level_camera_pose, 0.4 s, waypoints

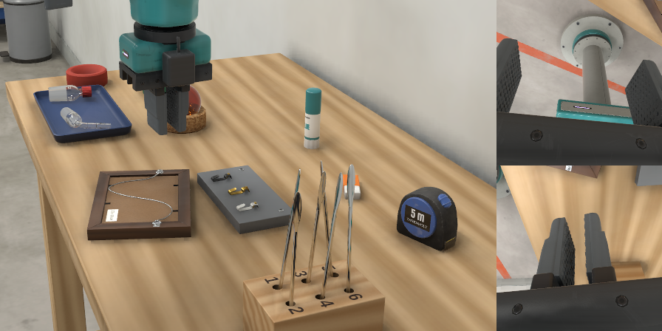R -95 337 911, -2 100 3, 88 0 48, 13. L -291 236 1140, 0 100 0, 66 0 -75, 94. Camera 1349, 0 40 92, 100 -1 0
R476584478498600503588500548013 L427559535500600500566500425094

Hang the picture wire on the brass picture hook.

R461599495495600503556500583013
